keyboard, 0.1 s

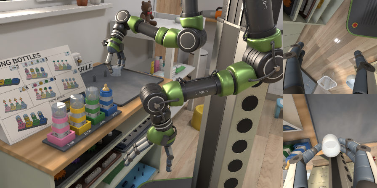R -106 440 1255, 1 100 1, 56 -1 83, 39, tips 0 -27 144, 12 28 146, -12 30 146. L 51 569 711, -30 95 -5, 94 30 16, 126, tips 0 75 145, 12 -74 147, -12 -74 147. Base. Camera 592, 2 41 91, 100 -5 0

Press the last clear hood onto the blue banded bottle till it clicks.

R> a10 r7 s20 e1 x14
